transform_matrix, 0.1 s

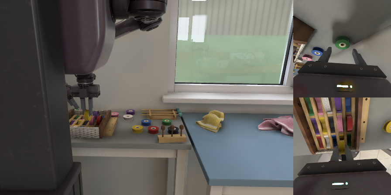R 379 30 106, 0 0 -100, -1 -100 0, 18. L 656 190 48, 30 -36 -88, 78 63 0, 68. Camera -468 -228 411, 96 0 -27, 0 -100 1
right matrix: 1.000 -0.012 -0.004 0.379 -0.012 -1.000 -0.002 0.030 -0.004 0.002 -1.000 0.106; gripper: 0.018
left matrix: -0.556 0.775 0.299 0.656 0.684 0.632 -0.364 0.190 -0.471 0.002 -0.882 0.048; gripper: 0.068

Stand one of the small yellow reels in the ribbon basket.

right matrix: 1.000 -0.012 -0.004 0.379 -0.012 -1.000 -0.002 0.031 -0.004 0.002 -1.000 0.093; gripper: 0.000
left matrix: -0.556 0.775 0.299 0.657 0.685 0.631 -0.364 0.190 -0.471 0.002 -0.882 0.042
